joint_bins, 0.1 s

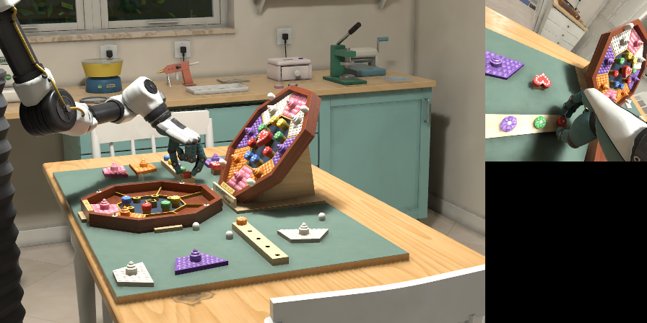R joints 11 13 77 -24 -81 80, 432 -434 829, 0 -1 -100, 18 -98 1, 25, tips 15 26 124, 23 66 126, 7 67 126, -10 40 66, -21 39 59. Torso joints 446. Base. Camera -1384 -1283 1331, 91 35 -24, 35 -94 -2

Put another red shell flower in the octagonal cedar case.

128 128 128 128 128 128 44 128 129 128 128 127 128 128 127 128 128 128 128 128 128 128 128 128 128 128
